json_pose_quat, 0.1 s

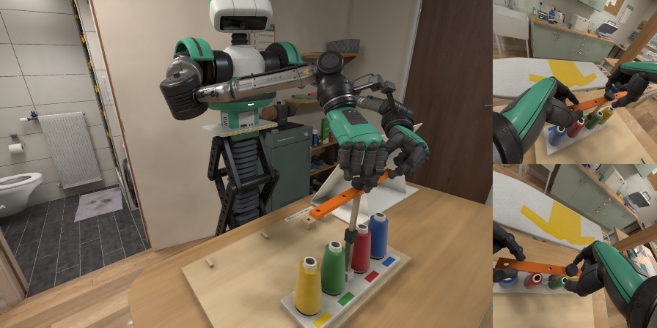R 621 -148 267, -1 1 -100, 94 -35 -1, 22, tips 14 21 124, 15 73 125, 6 43 74, -10 41 66, -21 39 59. L 620 -34 254, -9 -81 -58, -99 11 0, 5, tips 16 -33 124, 16 -61 126, 7 -45 63, -10 -43 56, -22 -42 51. Base. Camera 842 -545 464, -78 51 -36, 56 83 -5
{"right": {"position": [0.621, -0.148, 0.267], "rotation": [0.005, -0.821, -0.571, 0.001], "gripper": 0.022, "thumb": [0.014, 0.021, 0.124], "index": [0.015, 0.073, 0.125], "middle": [0.006, 0.043, 0.074], "ring": [-0.010, 0.041, 0.066], "little": [-0.021, 0.039, 0.059]}, "left": {"position": [0.620, -0.034, 0.254], "rotation": [0.344, 0.590, -0.663, 0.307], "gripper": 0.005, "thumb": [0.016, -0.033, 0.124], "index": [0.016, -0.061, 0.126], "middle": [0.007, -0.045, 0.063], "ring": [-0.010, -0.043, 0.056], "little": [-0.022, -0.042, 0.051]}, "base": [0.000, 0.000, 0.000]}

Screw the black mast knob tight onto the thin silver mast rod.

{"right": {"position": [0.622, -0.148, 0.277], "gripper": 0.025, "thumb": [0.014, 0.018, 0.124], "index": [0.015, 0.076, 0.125], "ring": [-0.010, 0.041, 0.067]}, "left": {"rotation": [0.345, 0.590, -0.663, 0.306], "gripper": 0.000, "thumb": [0.018, -0.046, 0.120], "index": [0.018, -0.048, 0.121], "ring": [-0.010, -0.043, 0.055]}}
